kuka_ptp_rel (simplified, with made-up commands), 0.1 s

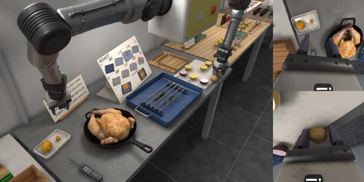R joints -31 71 -60 86 -7 -13 116, -23 -539 28, 0 0 -100, -48 -88 0, 59. L joints 19 95 -77 112 48 -19 34, 266 533 230, 30 -6 -95, -22 -98 -1, 50. Torso joints 583. Base. Camera -490 858 875, 54 -60 -60, -74 -67 0

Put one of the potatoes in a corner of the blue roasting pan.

R: GRIP(55.8)
